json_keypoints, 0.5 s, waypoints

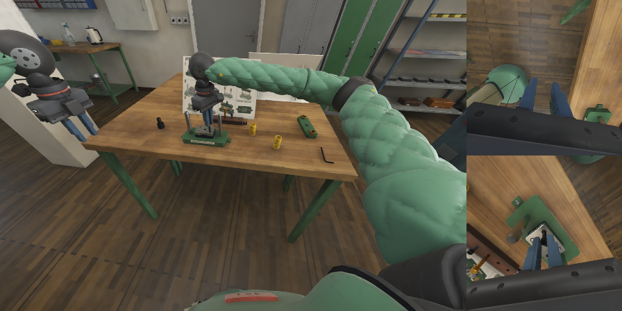R 727 -39 964, 0 0 -100, -69 73 0, 12. L 623 340 1031, 0 0 -100, 86 -50 0, 26. Camera 143 -15 1315, 71 -16 -69, -21 -98 0
{"right": {"points": [727.1, -38.9, 1083.7, 738.2, -50.4, 963.7, 716.4, -27.3, 963.7]}, "left": {"points": [622.9, 340.3, 1150.6, 642.6, 328.6, 1030.6, 603.1, 351.6, 1030.6]}}

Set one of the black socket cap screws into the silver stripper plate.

{"right": {"points": [727.0, -39.1, 1078.5, 734.1, -46.2, 958.5, 720.0, -32.1, 958.5]}, "left": {"points": [623.0, 340.1, 1150.7, 642.6, 328.4, 1030.7, 603.1, 351.4, 1030.7]}}
